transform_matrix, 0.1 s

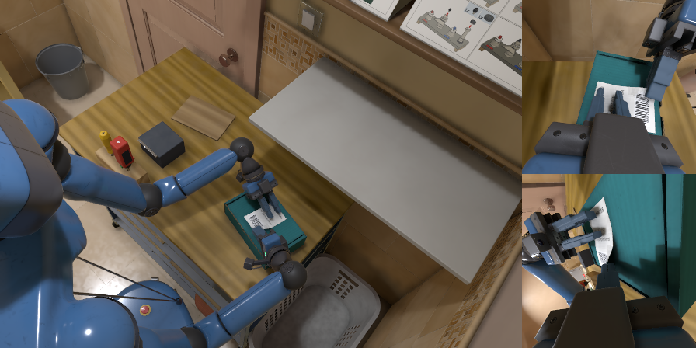R 515 4 94, 4 86 -51, -2 -50 -86, 0. L 592 40 94, 11 -77 -62, -99 -12 -3, 20. Base. Camera 212 -401 1241, 31 43 -85, 87 -49 7
right matrix: 0.999 -0.021 0.040 0.515 -0.045 -0.505 0.862 0.004 0.002 -0.863 -0.505 0.094; gripper: 0.000
left matrix: 0.055 -0.992 0.112 0.592 -0.622 -0.122 -0.773 0.040 0.781 -0.027 -0.624 0.094; gripper: 0.020
base: 0.000 0.000 0.000

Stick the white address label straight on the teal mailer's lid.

right matrix: 0.999 -0.019 0.038 0.515 -0.042 -0.503 0.863 0.004 0.003 -0.864 -0.504 0.097; gripper: 0.014
left matrix: 0.059 -0.992 0.108 0.591 -0.628 -0.121 -0.769 0.040 0.776 -0.022 -0.630 0.086
